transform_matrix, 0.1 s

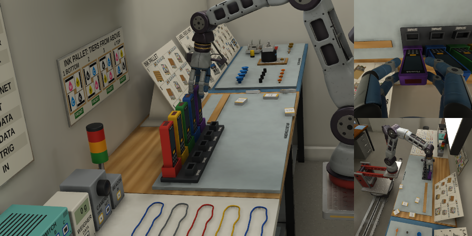R 847 -145 975, 17 0 -99, 1 100 0, 50, tips 18 -33 147, 18 33 147, -18 35 147, -18 -35 147. Base. Camera 406 1586 1506, 28 -90 -33, -96 -26 -11
matrix: -0.985 0.006 0.171 0.847 0.007 1.000 0.004 -0.145 -0.171 0.005 -0.985 0.975; gripper: 0.050; thumb: 0.018 -0.033 0.147; index: 0.018 0.033 0.147; middle: -0.018 0.035 0.147; ring: -0.018 -0.035 0.147
base: 0.000 0.000 0.000

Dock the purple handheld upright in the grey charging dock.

matrix: -0.985 0.006 0.175 0.847 0.006 1.000 0.004 -0.145 -0.175 0.005 -0.985 0.971; gripper: 0.052; thumb: 0.018 -0.035 0.147; index: 0.018 0.035 0.147; middle: -0.018 0.002 0.137; ring: -0.018 -0.002 0.137
